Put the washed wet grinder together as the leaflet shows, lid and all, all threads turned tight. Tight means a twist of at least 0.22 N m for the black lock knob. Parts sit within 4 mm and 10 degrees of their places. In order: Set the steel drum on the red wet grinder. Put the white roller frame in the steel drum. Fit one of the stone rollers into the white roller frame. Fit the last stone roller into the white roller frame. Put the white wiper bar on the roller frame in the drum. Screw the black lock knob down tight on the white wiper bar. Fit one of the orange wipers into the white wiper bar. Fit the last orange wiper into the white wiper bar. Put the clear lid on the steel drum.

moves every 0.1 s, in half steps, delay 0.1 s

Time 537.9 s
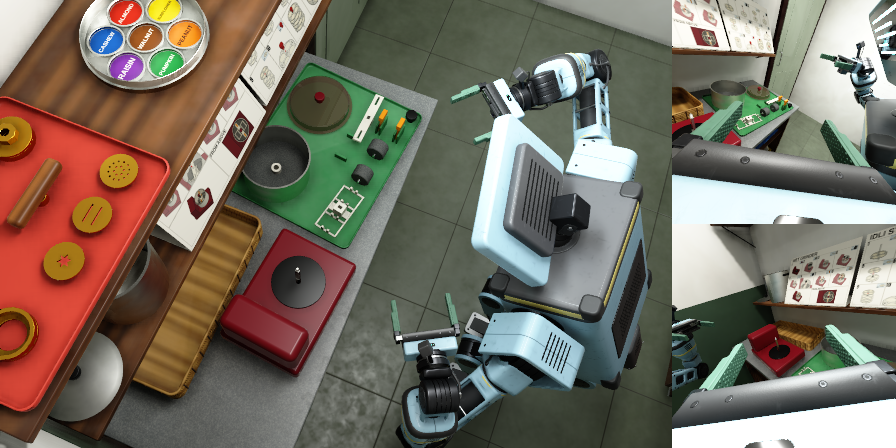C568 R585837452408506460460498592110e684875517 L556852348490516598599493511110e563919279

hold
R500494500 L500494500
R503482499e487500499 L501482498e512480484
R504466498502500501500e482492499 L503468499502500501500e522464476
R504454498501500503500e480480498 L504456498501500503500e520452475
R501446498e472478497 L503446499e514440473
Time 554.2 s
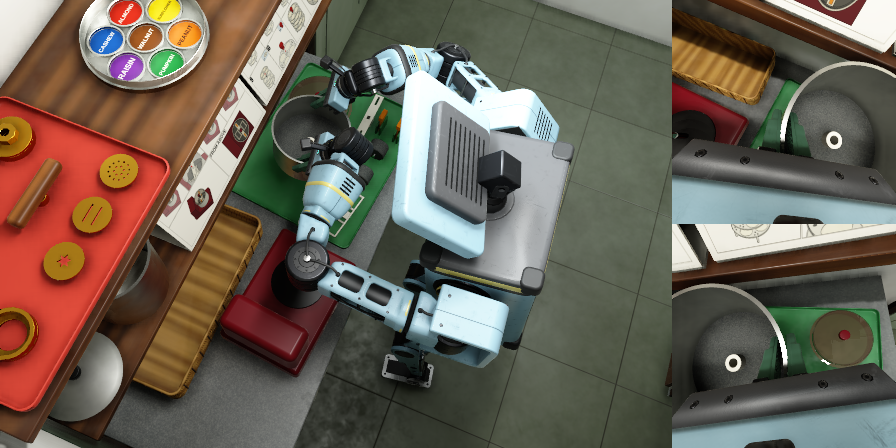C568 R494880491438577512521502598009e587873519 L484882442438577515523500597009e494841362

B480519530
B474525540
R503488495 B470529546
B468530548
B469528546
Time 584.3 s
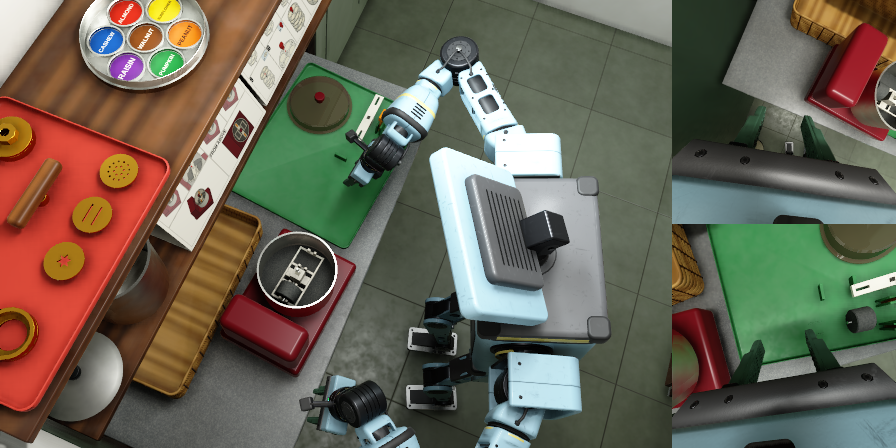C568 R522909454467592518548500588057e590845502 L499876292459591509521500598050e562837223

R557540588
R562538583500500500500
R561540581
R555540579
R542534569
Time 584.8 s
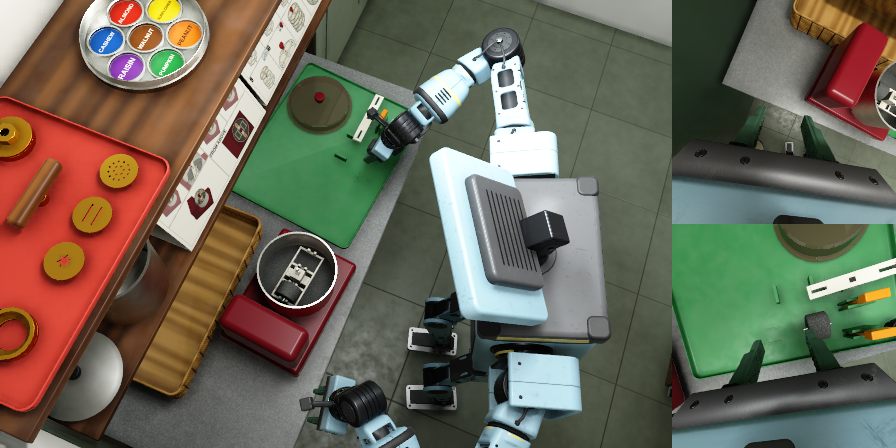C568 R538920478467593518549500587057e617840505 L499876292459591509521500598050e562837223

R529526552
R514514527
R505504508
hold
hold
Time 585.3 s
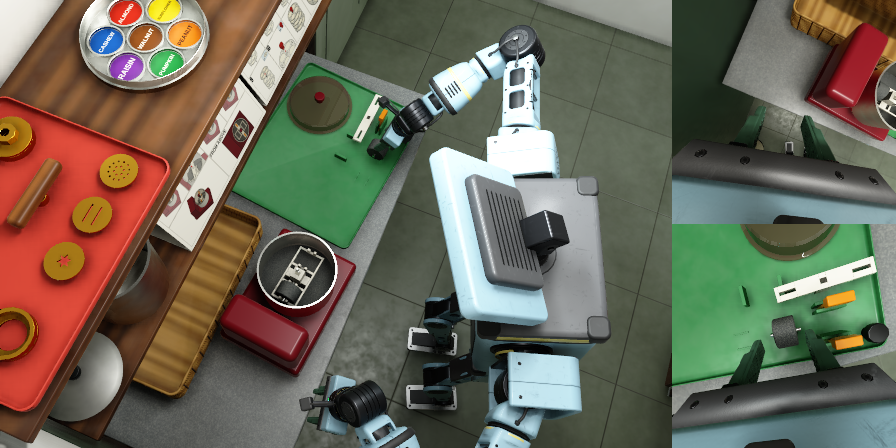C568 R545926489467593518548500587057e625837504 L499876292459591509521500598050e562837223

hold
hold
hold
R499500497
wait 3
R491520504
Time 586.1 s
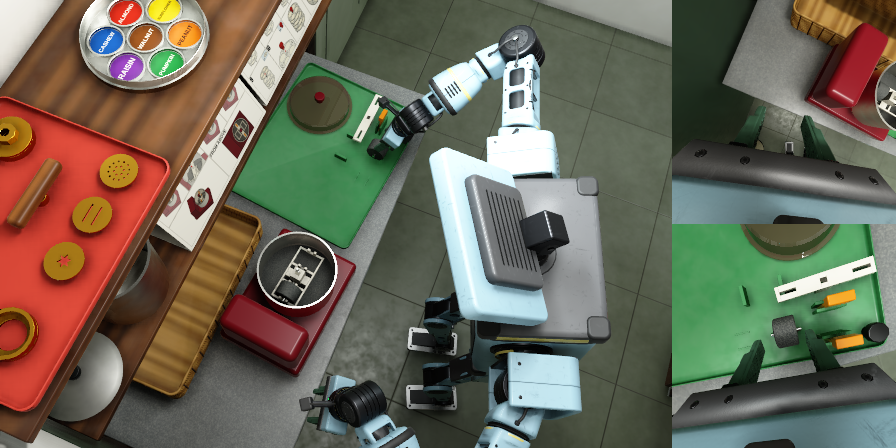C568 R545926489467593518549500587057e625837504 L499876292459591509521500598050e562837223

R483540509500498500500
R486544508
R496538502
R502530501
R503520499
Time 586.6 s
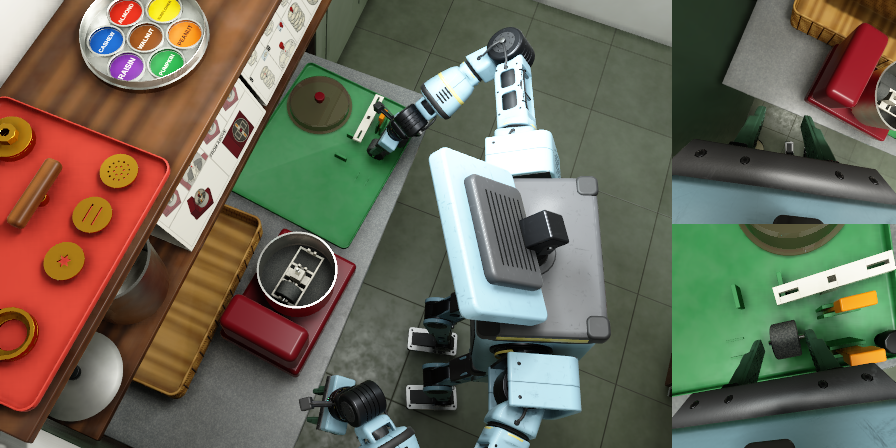C568 R542935490467593518548500588057e619840505 L498876292459591509521500598050e562837223

R500510500
hold
hold
R500500500500500500460
R500500500500500500460
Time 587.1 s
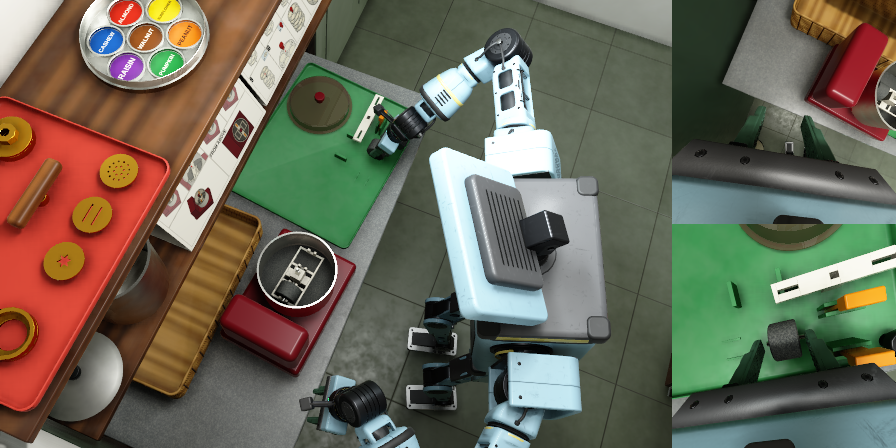C568 R542937490467593518548500588057e618841505 L498876292459591509521500598050e562837223

R500500500500500500460
R500500500500498500460
hold
hold
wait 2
R500488500
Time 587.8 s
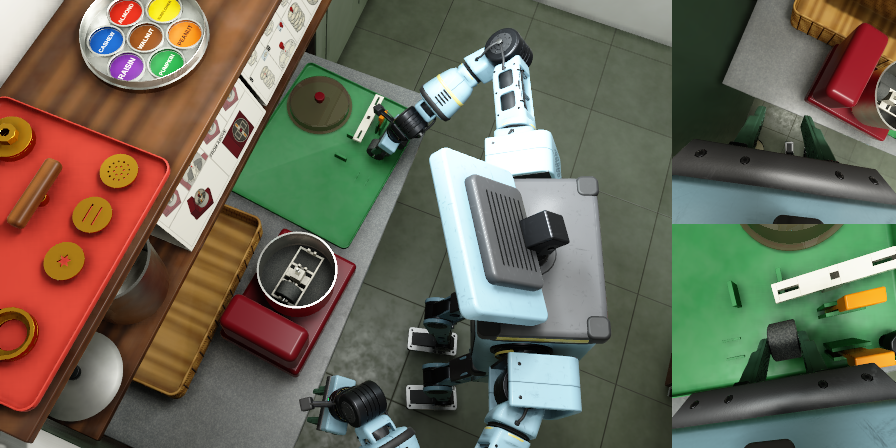C568 R542937490467593518547500588039e618841505 L499876292459591509521500598050e562837223

R499472497
R493442489
R487420476500502500500
R476420453
R465430437
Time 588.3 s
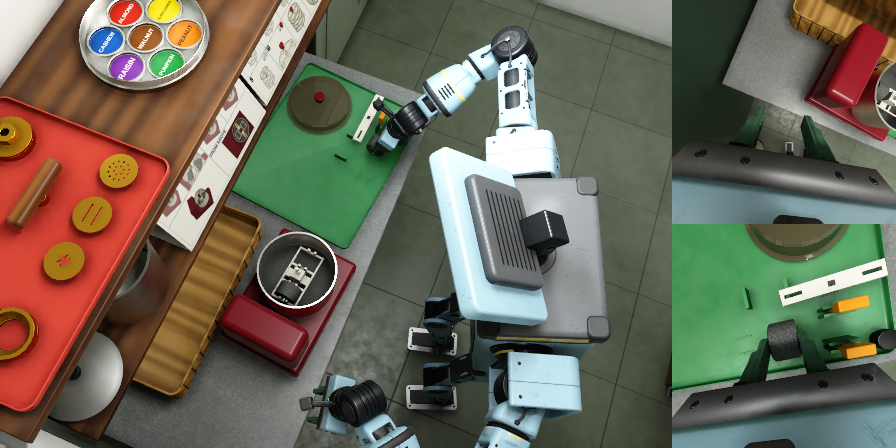C568 R541926488467593518548500588039e621839505 L499876292458591509521500598050e562837223

R453440430
R449444430
R447444429
R446446426e414508493
R450450424502500501500e406504486
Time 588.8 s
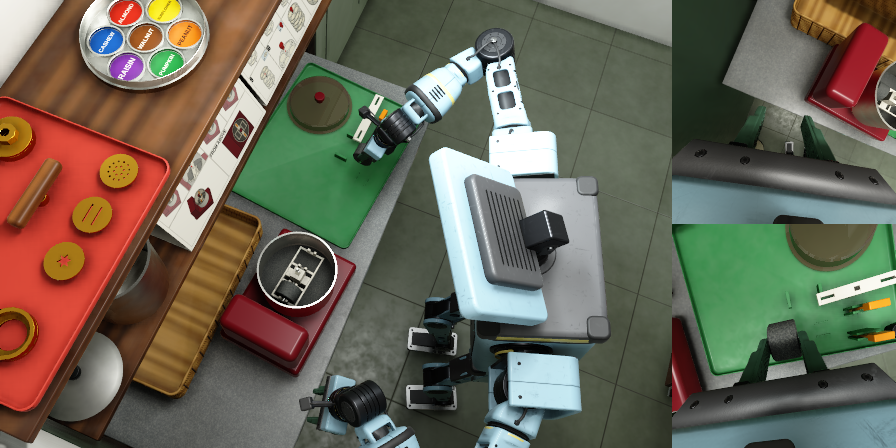C568 R529910470467593518548500588039e607842505 L498876292459591509521500598050e562837223

R456450418e403502479
R464456411e404500473
R470462410
R469464407
R466468408
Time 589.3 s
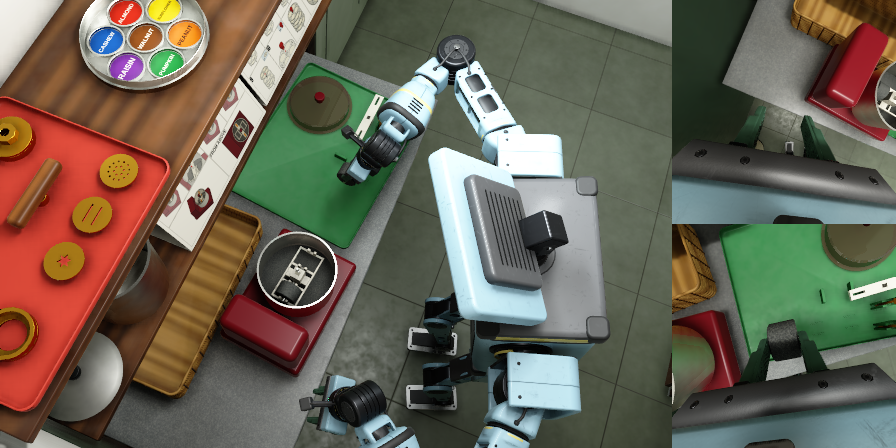C568 R518897447467593518548500588039e581843499 L498876292459591509521500598050e562838223

R461472409
R455476411e411492435
R454478410e415488428
R454476410e422488423
R455478411e429492420
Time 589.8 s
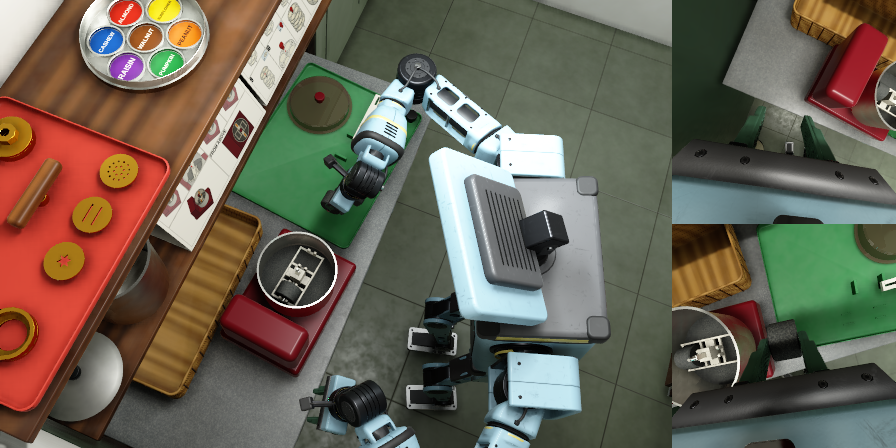C568 R507890422467593518548500588039e556841482 L498875292458591509521500598050e562837223

R454476410e435488417
R455484411
R456496413501500503500
R467532434
R477566456
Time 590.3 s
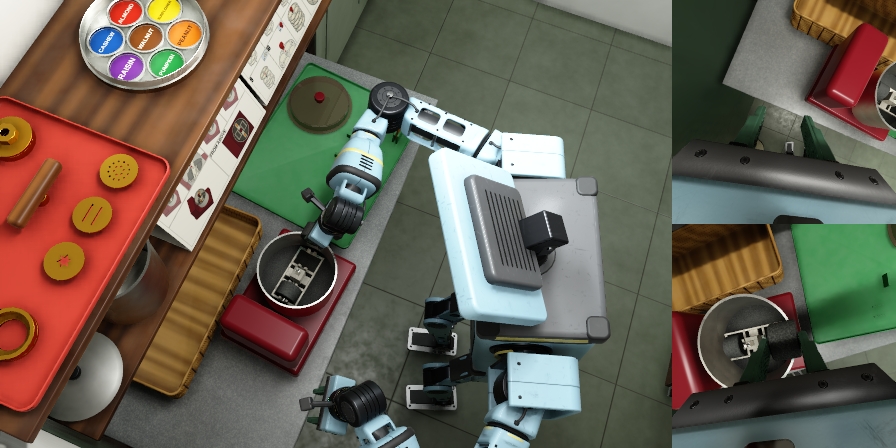C568 R494886398467593518548500588039e538840460 L498876292459591509521500598050e562838223

R491570480
R498554496
R502536501
R502526501
hold
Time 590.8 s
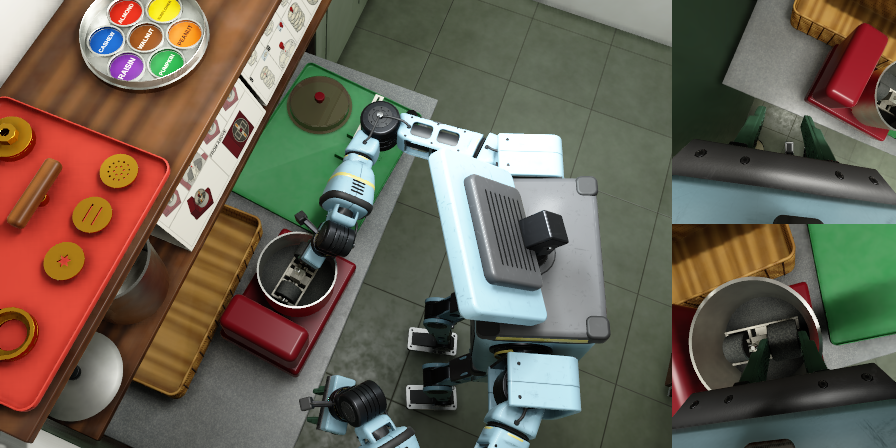C568 R491901392467593518548500588039e536848454 L498876292459591509521500598050e562838223

R502502501
R502498501
hold
hold
R500508500
R502520501
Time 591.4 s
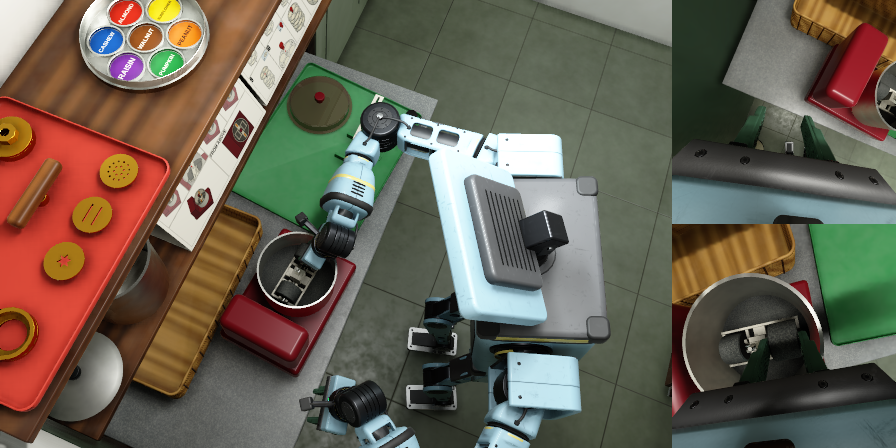C568 R491903392467593518548500588039e536849454 L498876292459591509521500598050e562838223

R502526501
R500524500
R500526500
R501526498
R500522500
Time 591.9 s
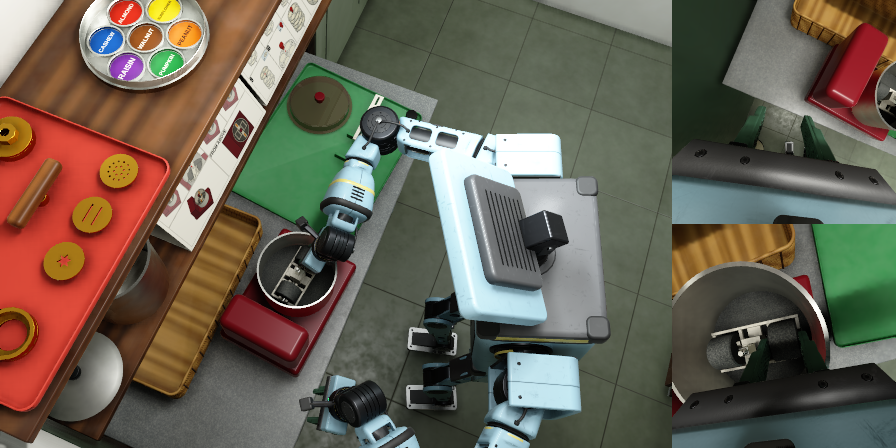C568 R491911392467593518548500588039e537852453 L498876292459591509521500598050e562838223

R500516500
R502512501
R501508498500500500510
R500504500500500500508
hold
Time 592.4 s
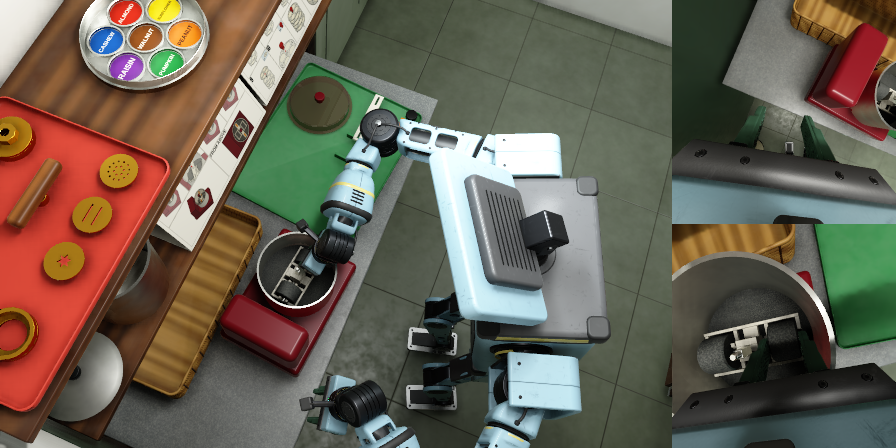C568 R491914392467593518548500588046e537854453 L499876292458591509521500598050e562838223

hold
hold
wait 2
R500490500e498486499
R499474502500502500500
R501442510500514500500
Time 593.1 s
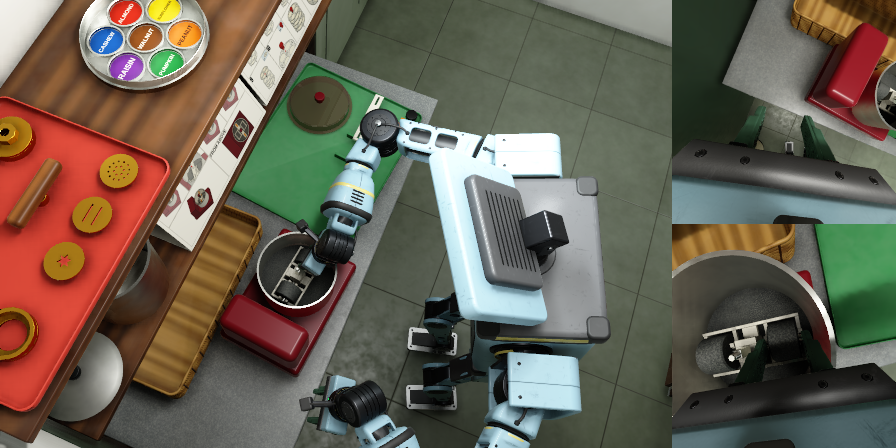C568 R491914392467593518548500588047e537854453 L499876292459591509521500598050e562838223

R503420527500526500491
R503426558502532501500
R505452589502534501500
R506478608502534501500
R505496612502534501500
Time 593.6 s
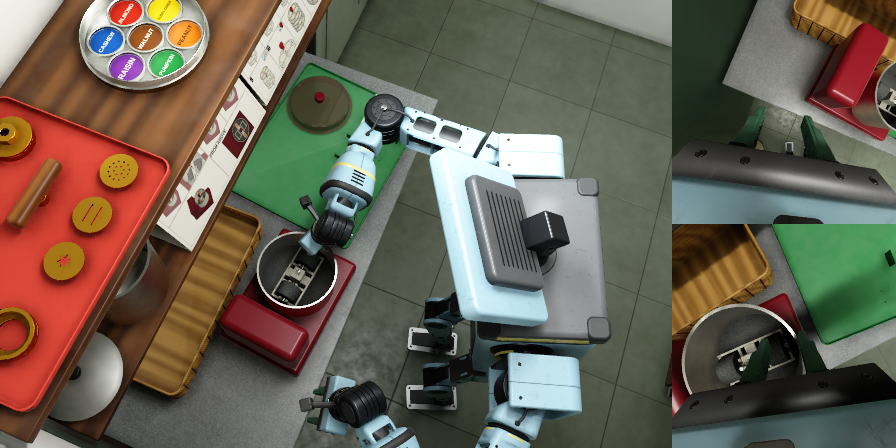C568 R492898404471592526567500574038e539846460 L499876291459591509521500598050e562837223

R511508611500536500500
R513512610502536501500e547498563
R521518610502534501500e549498559
R524522608502534501500
R531530604502534501500
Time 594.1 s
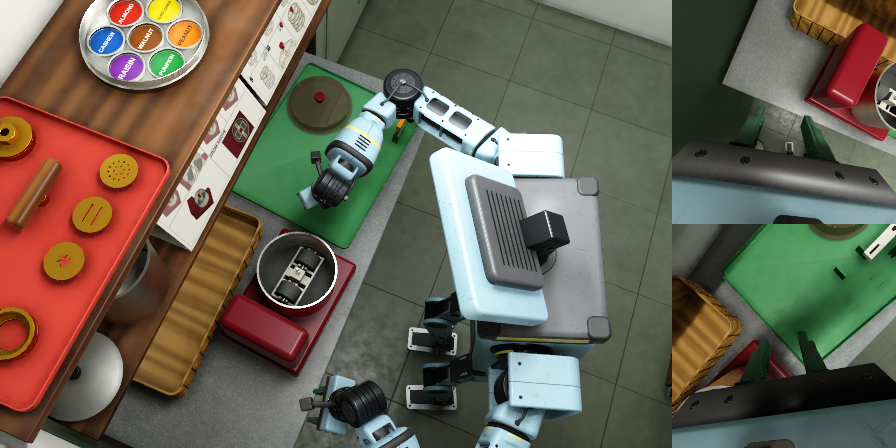C568 R495899435481592535587500548038e552846478 L498876292458591509521500598050e562837223

R536532600502534501500
R542538597501536498500
R547542593501536498500
R548544591502534501500
R548546591502534501500
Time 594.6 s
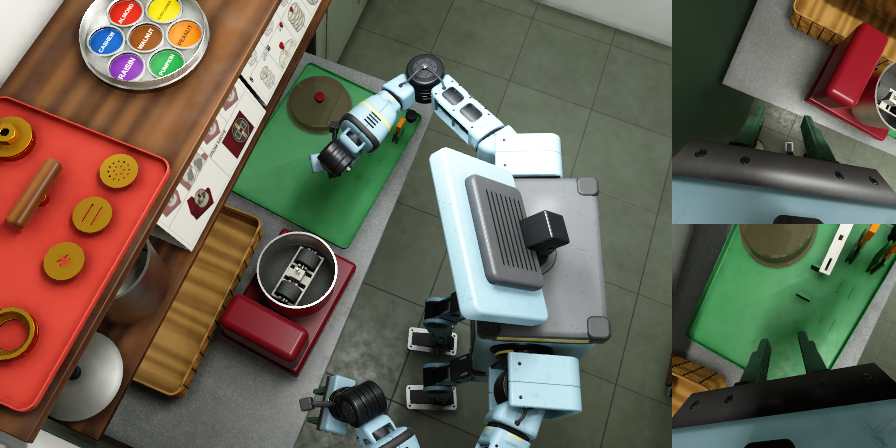C568 R506909462494592540599500517038e567849491 L499876292459591509521500598050e562837223

R548546591502534501500e553500529
R547544589503534499500
R549544590501536498500
R549546590500536500500
R549546590502534501500
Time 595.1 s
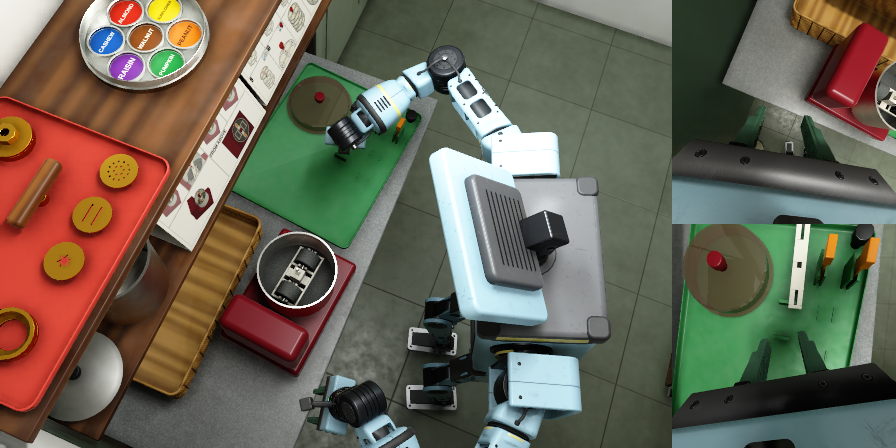C568 R519922487507591541599500484038e582850498 L499876292459591509521500598050e562837223

R547542586503532499500
R540534570503528499500
R527526549500520500500
R514514527500510500500
hold
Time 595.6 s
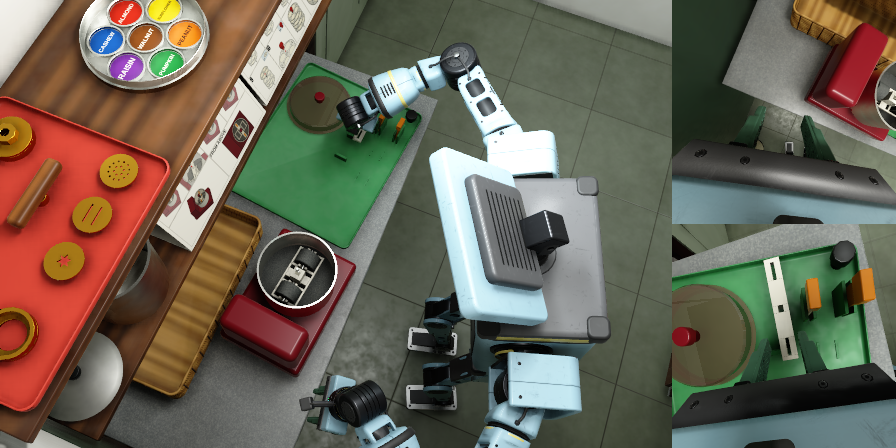C568 R531932507518591538590500457038e590851501 L499876292459591509521500598050e562837223

hold
hold
hold
R503522507500498500500
R505544515500496500500
R505548512
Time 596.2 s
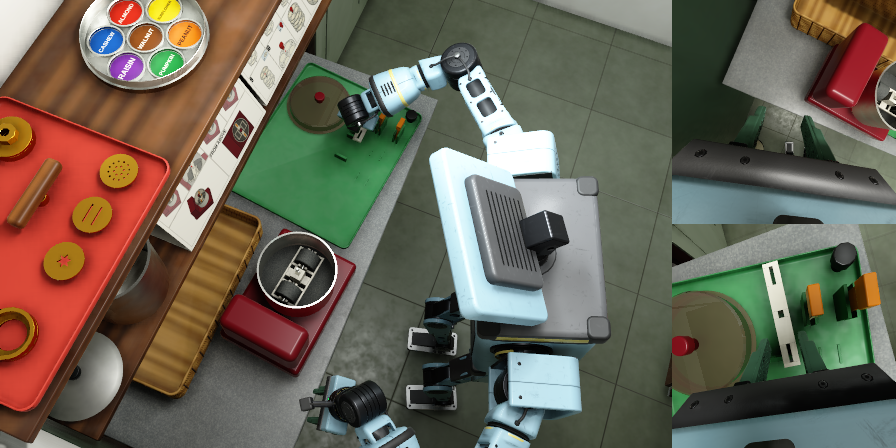C568 R532934509518591538590500457038e590852501 L499876292459591509521500598050e562837223

R502540504
R501530498
R500520500
R500510500
hold
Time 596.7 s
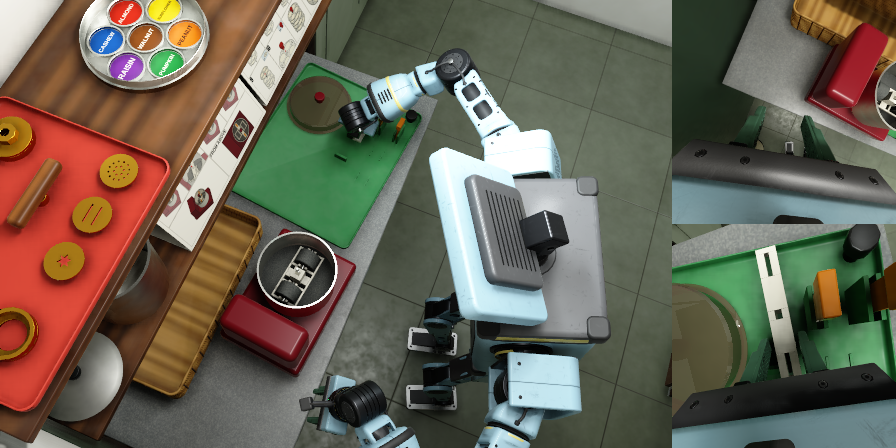C568 R532944510518590539591500458038e588856499 L499876292459591509521500598050e562837223

R500500500
R500498500500500500461
hold
R500500500
hold
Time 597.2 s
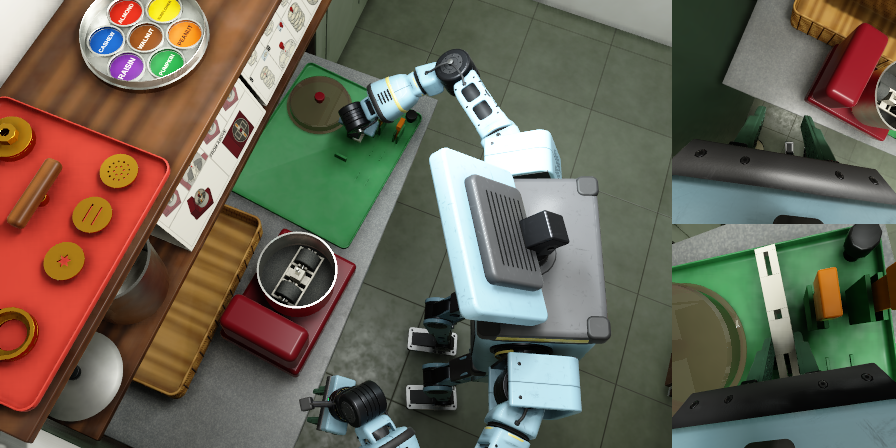C568 R532944510518590539591500458027e588856499 L499876292459591509521500598050e562837223

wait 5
R502502501
hold
hold
R500486500
R498466499500498500500e508478507
R492436486500488500500
R484418467500476500500
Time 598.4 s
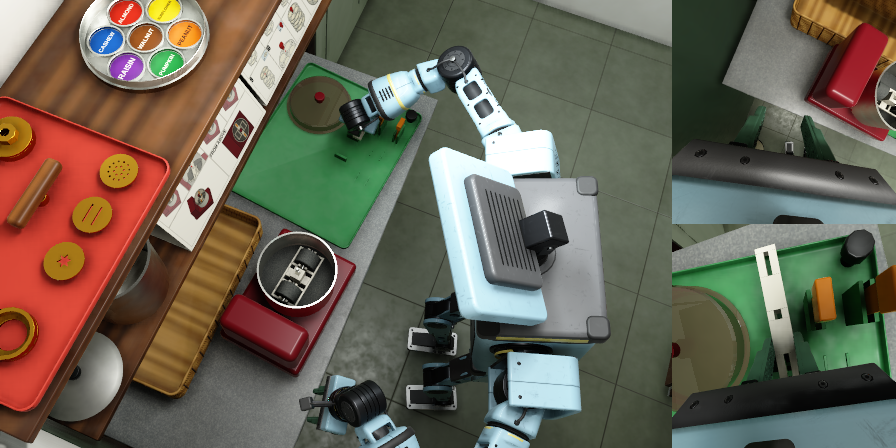C568 R532939510517590539591500459027e589854500 L498876292459591509521500598050e562838223

R474424442500472500500
R464440423500470500500
R461448414500468500500
R460450411500468500500
R463450410498468499500
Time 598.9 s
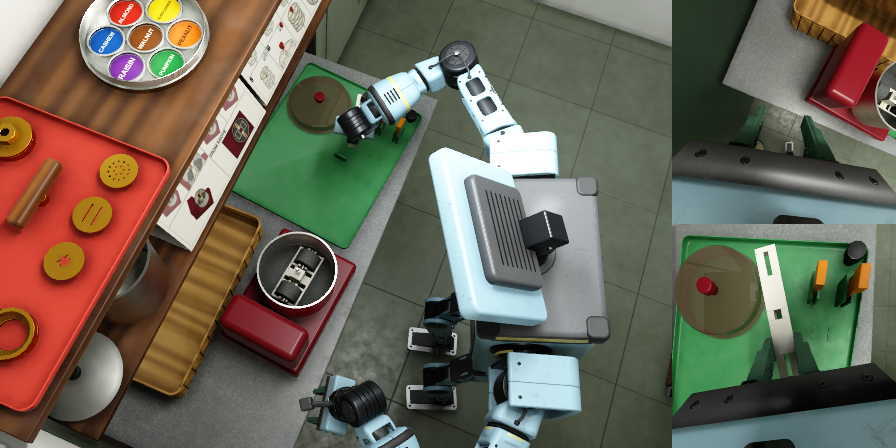C568 R524921492505591542599501487027e588849501 L498876292459591509521500598050e562838223

R463450410498468499500
R462450412501470498500e448490478
R460450411500468500500e444490473
R460450411500468500500e445490472
R463452410500470500500e442490468
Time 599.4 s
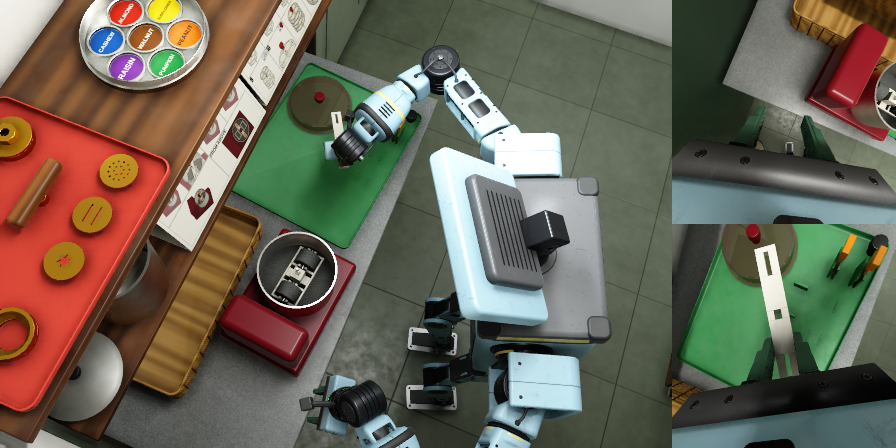C568 R513907467493591542599500517027e576848496 L498876292459591509521500598050e562837223

R461448409500470500500e440486464
R463452410500468500500
R465456407500468500500
R467458403500468500500
R470466398500468500500e442482445
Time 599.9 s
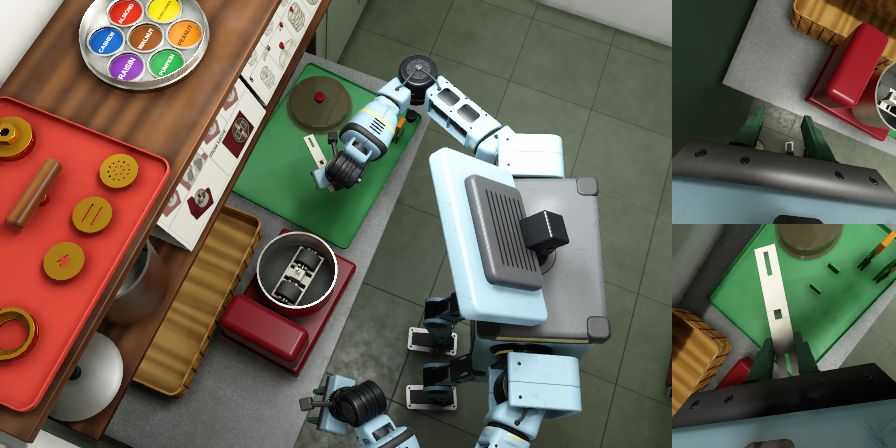C568 R503894442481590538589500545027e559845486 L498876292459591509521500598050e562837223

R472474398500468500500e444466441
R479482394500468500500e446468438
R483490392498470499500e450486435
R487500392498470499500e454498433
R492506393499468502500
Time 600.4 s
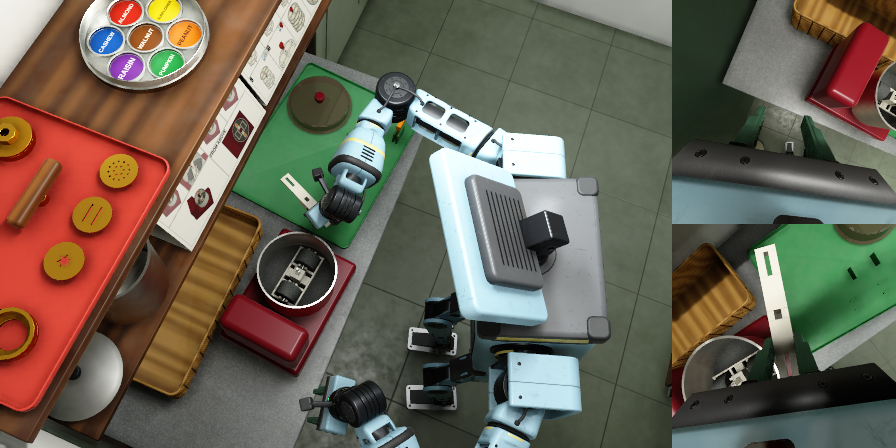C568 R496889413471591531572499570027e544839469 L498876292459591509521500598050e562838223

R496516393499468502500
R501520396500470500500
R504520414500474500500
R504516439499482502500
R502510469500490500500
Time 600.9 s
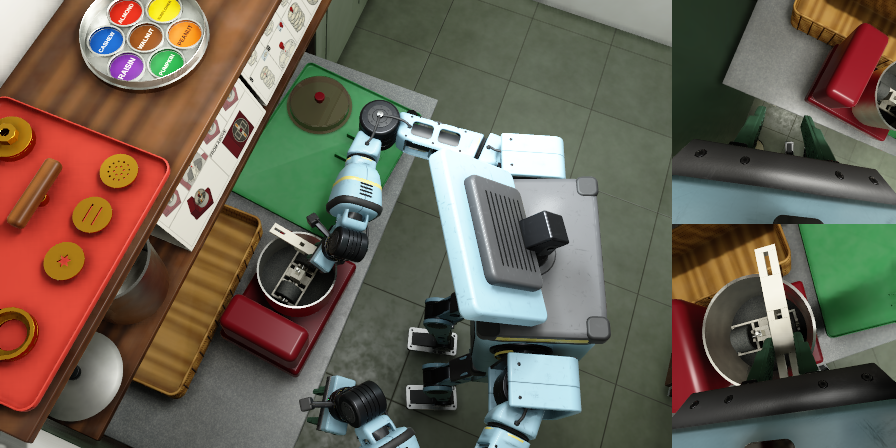C568 R496893387463591522551500586027e534841451 L498876292459591509521500598050e562838223

hold
hold
hold
hold
R492504479
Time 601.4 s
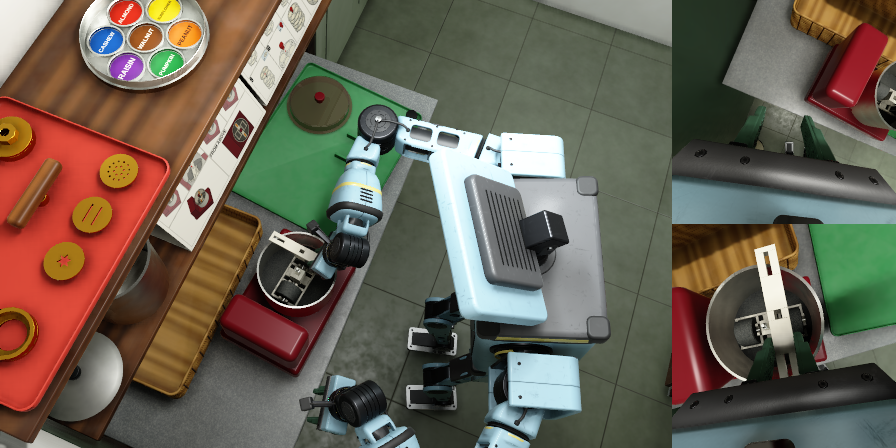C568 R496894384463591521548499588027e533842448 L499876292459591509521500598050e562838223

R484508460501500503500
R484512460
R489512472
R495512488
R499512497
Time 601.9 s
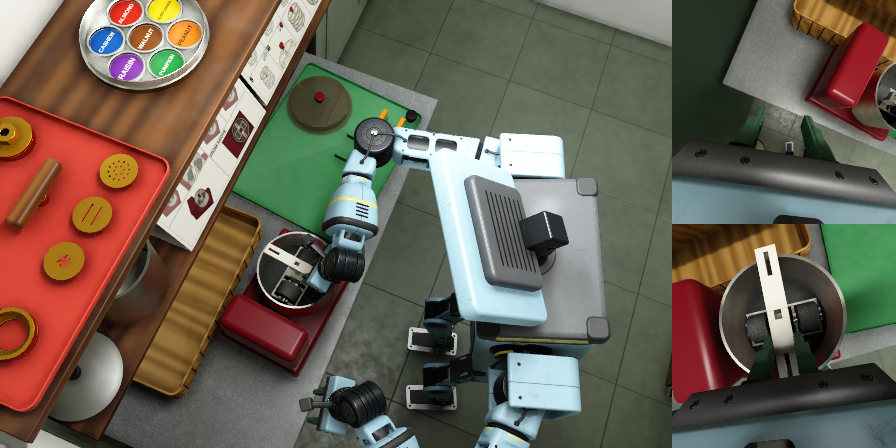C568 R493897376462590521548500588027e531843440 L498876291459591509521500598050e562838223

R500516500
R500520500
R500524500
R500522500
R500514500
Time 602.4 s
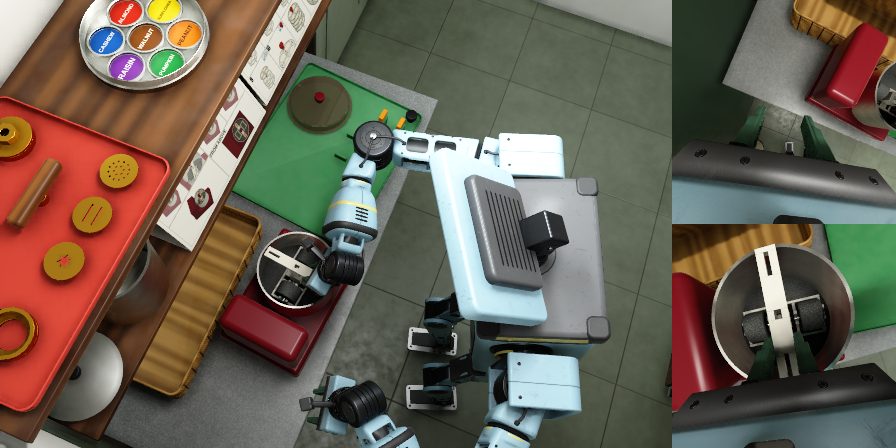C568 R493902376462590521548500588027e531846439 L498876292459591509521500598050e562838223

hold
hold
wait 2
R502514501e501500498
R502528501
R500526500
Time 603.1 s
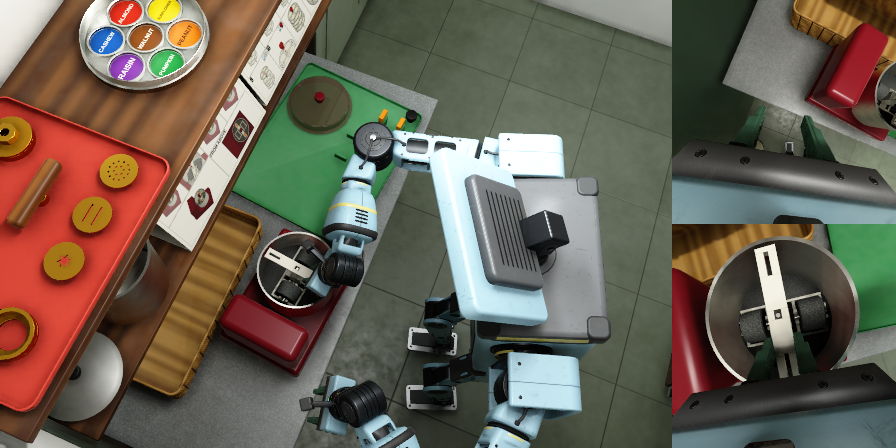C568 R493905376462590521548500588027e531847439 L499876292458591509521500598050e562837223

R500520500501500498510
hold
hold
R500500500
hold
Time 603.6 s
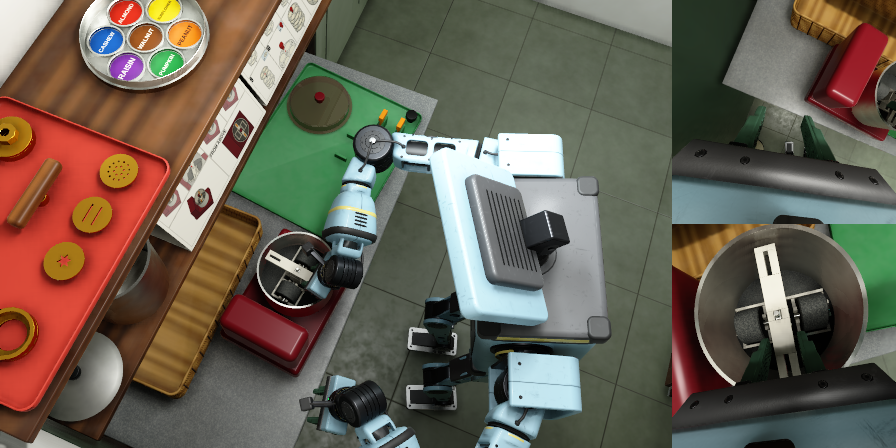C568 R493909376463590521548499588037e532849439 L499876292459591509521500598050e562837223

hold
R500488500
R502470501500498500500
R504440509498488499500
R513422522496478495500
R527436549497472493500
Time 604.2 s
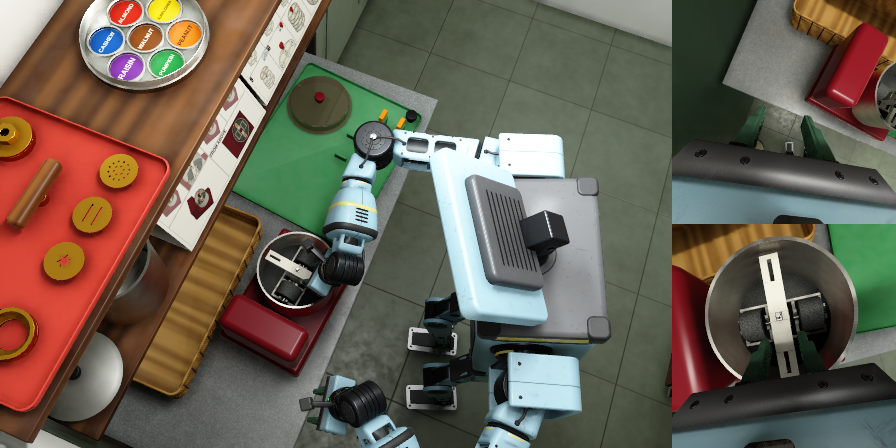C568 R493902377462590520545499589037e532845441 L498876292459591509521500598050e562837223

R539466575498470492515
R546492590498470492500
R549508594498468492500
R550518592499468490500e571500607
R550518592499470490500
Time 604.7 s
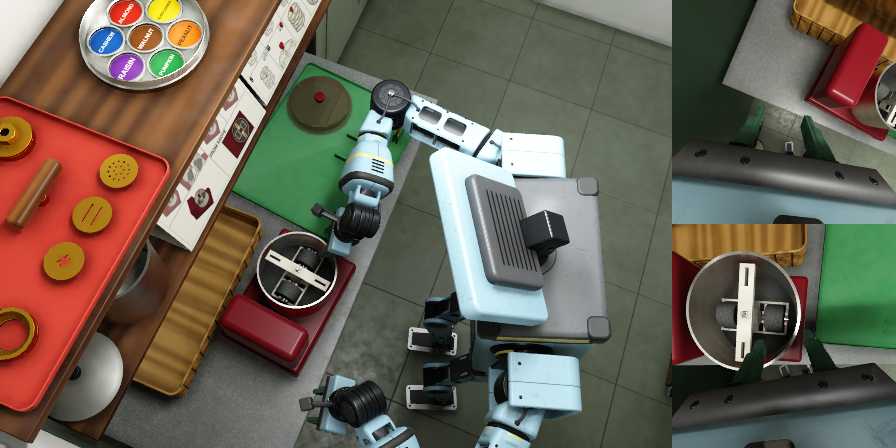C568 R504893397464593506517500598052e543841468 L498876292459591509521500598050e562837223

R550516592501470491500
R550520595501468491500
R545520597501468491500
R542518597501468491500
R541518596501468491500
